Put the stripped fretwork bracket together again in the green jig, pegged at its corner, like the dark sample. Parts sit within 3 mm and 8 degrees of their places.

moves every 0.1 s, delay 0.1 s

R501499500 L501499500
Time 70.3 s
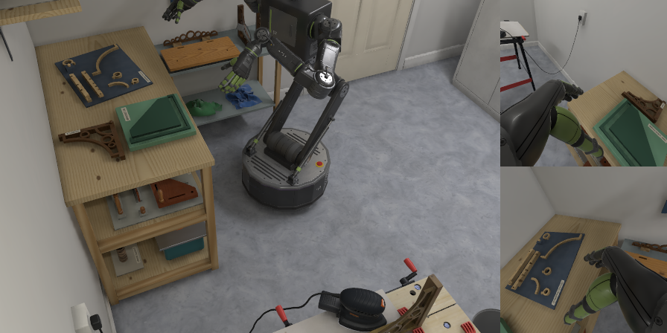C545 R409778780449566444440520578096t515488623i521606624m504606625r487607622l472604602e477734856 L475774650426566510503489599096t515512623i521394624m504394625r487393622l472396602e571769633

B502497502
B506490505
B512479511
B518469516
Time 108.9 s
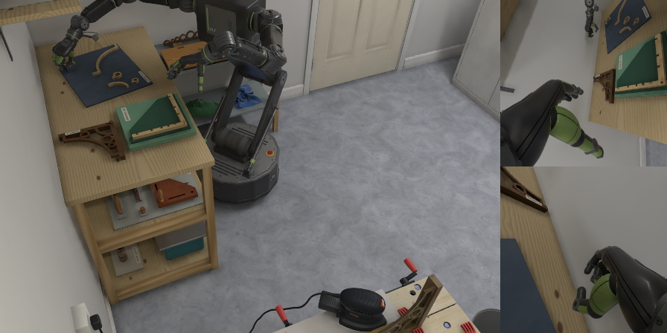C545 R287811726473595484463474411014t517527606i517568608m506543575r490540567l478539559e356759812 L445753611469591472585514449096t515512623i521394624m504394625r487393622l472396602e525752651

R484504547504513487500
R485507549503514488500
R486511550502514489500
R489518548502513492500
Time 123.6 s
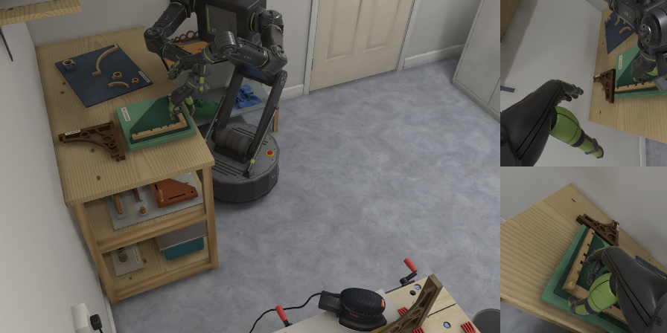C545 R431819649500600498407499463058t518506624i520595625m504563616r490539565l479539559e401767715 L446754611469591473585514449096t515512623i521394624m504394625r487393622l472396602e525752651

Rt497488498i503504500m502527502
Rt498494499i502503500m500511500
hold
hold
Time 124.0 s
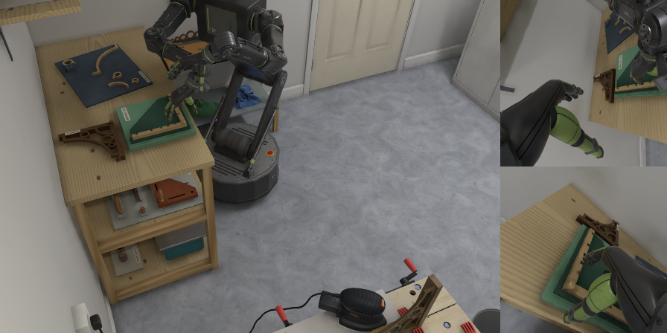C545 R431819649500600498407499463096t515488623i523605625m506604625r490540566l479539559e401767715 L446754611469591473585514449096t515512623i521394624m504394625r487393622l472396602e525752651

Rm500501500
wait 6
R487492504498504500500t500504501i500498500m500498499
R474485508494507500500t500517502i500488501m500488500
R468484512489509501500
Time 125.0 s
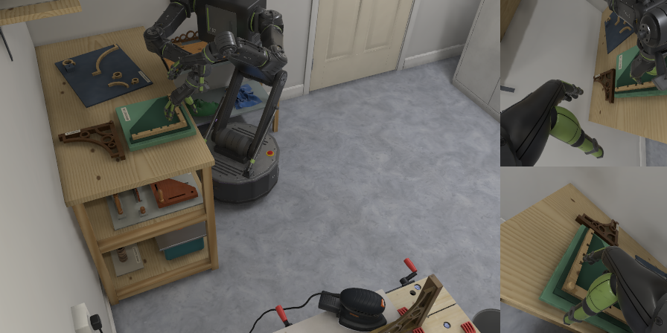C545 R429818649500600497406499465096t515488623i523603625m506606625r490540566l479539559e400767715 L446754611469591473585514450096t515512623i521394624m504394625r487393622l472396602e525752651

R468487514486509501500t499514500m500487500
R471490516484509501500t499510500i501494499m500488500e470501519
R473492517483509501500t500512500i501492499m500488500e472503520
R473492519484509502500t500507500i500491499m500488500e474505521
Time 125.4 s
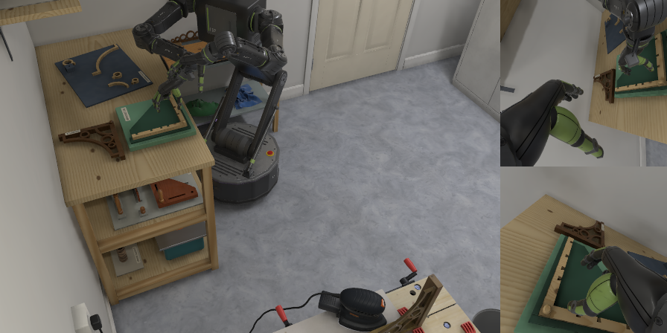C545 R415812654497597478403492478069t515506624i523591626m506590625r490540566l479539559e387767723 L445754611469591473585514449096t515512623i521394624m504394625r487393622l472396602e525752651

R471493522485510502500t500504500i500489500m500490500e475505522
R466493528489511501500t500502500i500495500m500495500e474503525
R463494535494513500500t500502500i500495500m500497500e473502528
R463495539498514499500t500503500i500497500e474498529
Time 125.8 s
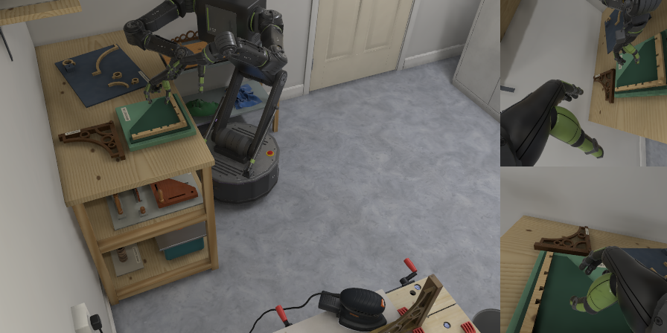C545 R403809662490590458401487495049t515514625i524579625m506577625r490540566l479539559e375768733 L446754611469591473585514450096t515512623i521394624m504394625r487393622l472396602e525752651

R465497542500513499500t500499500i500499500e477491528
R467498544502513499500t500507499i500496500m500495499r500500499l500500499e478481528
R470501545503512499500t500501500i500499500m501500500r500500501l500499500e479476529
R473503546504512498500t501509499i500495500m500496499r500500499l500500499e482478529
